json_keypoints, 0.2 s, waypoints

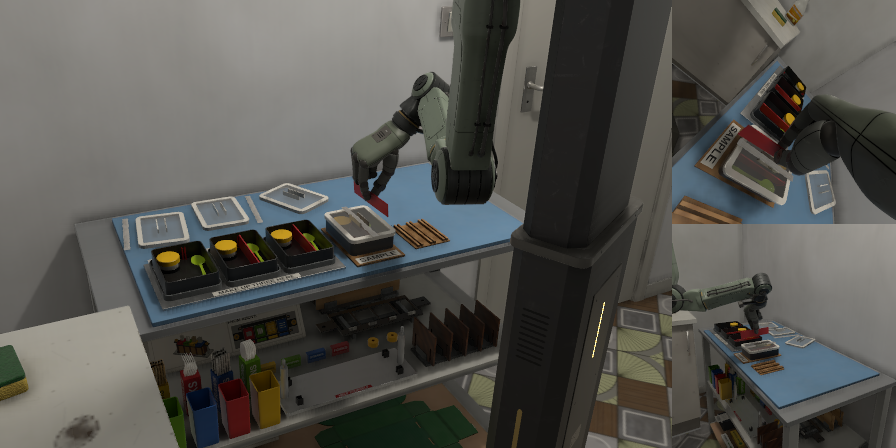R 406 -176 968, 18 -7 -98, 48 88 2, 0, tips 19 47 148, 22 64 150, 8 54 76, -14 52 68. Base. Camera -414 986 1599, 55 -70 -45, -78 -62 1
{"arm": {"points": [384.4, -167.9, 1085.5, 401.5, -185.2, 967.6, 411.1, -167.6, 968.1], "thumb": [19.5, 47.1, 147.7], "index": [22.2, 64.1, 149.8], "middle": [8.1, 54.4, 75.8], "ring": [-13.9, 52.0, 67.7]}, "base": [0.0, 0.0, 0.000]}

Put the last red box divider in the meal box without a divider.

{"arm": {"points": [406.8, -125.0, 1102.9, 426.8, -140.5, 985.1, 436.4, -123.0, 986.2], "thumb": [20.4, 54.2, 146.0], "index": [23.1, 56.5, 147.2], "middle": [8.1, 53.6, 76.3], "ring": [-13.9, 52.1, 67.7]}}
